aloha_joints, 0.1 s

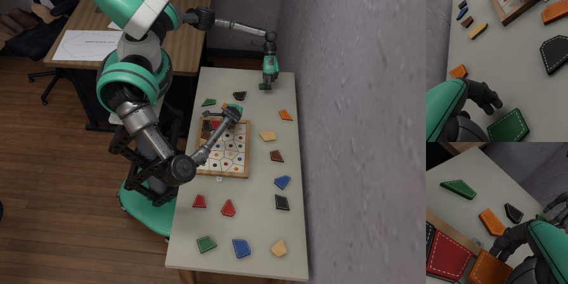R joints 48 40 -74 109 75 -48 -33, 352 30 47, 3 12 -99, 1 99 12, 45, tips 14 14 124, 24 74 126, 7 75 125, -10 42 58, -21 41 52. L joints 53 49 -58 58 107 -74 -89, 512 324 31, 0 0 -100, -12 99 0, 62, tips 15 -8 125, 24 -85 125, 6 -85 126, -10 -40 66, -21 -39 60. Torso joints 349. Base. Camera 372 -967 1196, -6 60 -79, 100 10 0
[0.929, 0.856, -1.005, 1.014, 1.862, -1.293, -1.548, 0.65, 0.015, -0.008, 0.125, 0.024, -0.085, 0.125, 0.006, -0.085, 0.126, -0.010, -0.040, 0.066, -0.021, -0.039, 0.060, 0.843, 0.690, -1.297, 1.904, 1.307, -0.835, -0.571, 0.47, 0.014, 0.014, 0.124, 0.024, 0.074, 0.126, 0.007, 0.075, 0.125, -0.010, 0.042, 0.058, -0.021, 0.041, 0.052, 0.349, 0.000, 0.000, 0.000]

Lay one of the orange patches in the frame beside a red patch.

[0.929, 0.855, -1.005, 1.011, 1.862, -1.294, -1.549, 0.65, 0.015, -0.008, 0.125, 0.024, -0.086, 0.125, 0.006, -0.085, 0.126, -0.010, -0.040, 0.066, -0.021, -0.039, 0.059, 0.823, 0.690, -1.305, 1.888, 1.286, -0.807, -0.580, 0.32, 0.016, 0.022, 0.124, 0.023, 0.070, 0.125, 0.006, 0.072, 0.125, -0.010, 0.042, 0.058, -0.021, 0.041, 0.053, 0.349, 0.000, 0.000, 0.000]
